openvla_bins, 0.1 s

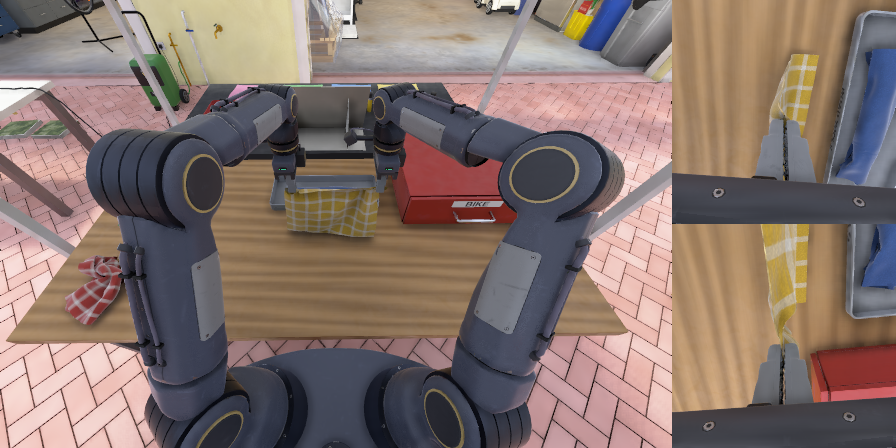R 119 -101 669, 0 62 79, 0 -79 62, 2. L -119 -101 670, 0 62 78, 0 -78 62, 2. Base. Head 0 52. Camera 693, 0 -62 -78

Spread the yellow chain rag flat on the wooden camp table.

128 138 129 128 128 128 0 128 138 129 128 128 128 0 128 128 128 128 128
